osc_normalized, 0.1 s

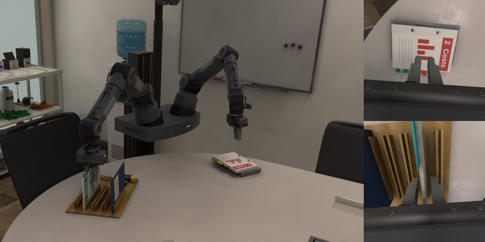R 299 -708 108, 0 0 -100, -83 -56 0, 22. L 529 30 171, 5 17 -98, 95 -30 0, 12. Base. Camera 1500 -1588 836, -61 73 -30, 76 65 5

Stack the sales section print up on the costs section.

[-0.001, -0.001, -0.004, 0.000, 0.000, 0.000, 0.61, 0.000, 0.000, 0.000, 0.000, 0.000, 0.000, 0.78, 0.000, 0.000, 0.000]
